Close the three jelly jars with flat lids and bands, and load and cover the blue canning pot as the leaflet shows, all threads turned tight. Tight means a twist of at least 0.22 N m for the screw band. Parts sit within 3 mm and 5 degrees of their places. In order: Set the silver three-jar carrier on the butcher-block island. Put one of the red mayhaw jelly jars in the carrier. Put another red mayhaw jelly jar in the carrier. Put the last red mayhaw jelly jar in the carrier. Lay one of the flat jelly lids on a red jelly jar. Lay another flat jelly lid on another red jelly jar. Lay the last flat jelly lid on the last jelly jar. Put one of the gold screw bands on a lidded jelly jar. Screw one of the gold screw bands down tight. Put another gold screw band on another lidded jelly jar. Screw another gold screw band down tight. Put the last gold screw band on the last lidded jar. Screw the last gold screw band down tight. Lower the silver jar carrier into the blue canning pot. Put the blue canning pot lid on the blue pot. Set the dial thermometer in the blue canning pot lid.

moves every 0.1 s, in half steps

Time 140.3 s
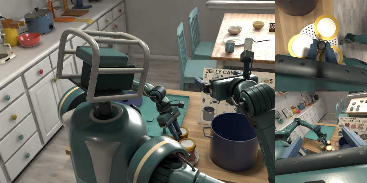C530 R547605444481524595598499520110e574660365 L527721519537588470438499421021e441654565

L500484500e502484500
L500466500
L502446498500498500500
L504432499
L500412500501496496500
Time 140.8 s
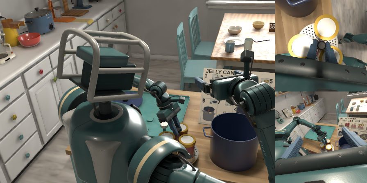C530 R547605445481524595598499520110e574660365 L527713519535589471439498421021e440649565

L500402502501492496500
L502396502499490496500
L502398502499492496500
L504394501501492496500e493456494
L508398502501490496500e502458492
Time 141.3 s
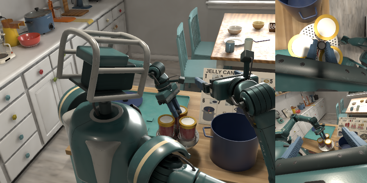C530 R547605445481524595598499520110e574660365 L528689520538589474445499416021e438639564

L524406503499490496500e519462490
L543418507499492496500e533466489
L565434510499492496500e552470485
L581450514500490498500e565476482
L589466513501490496500e570482479
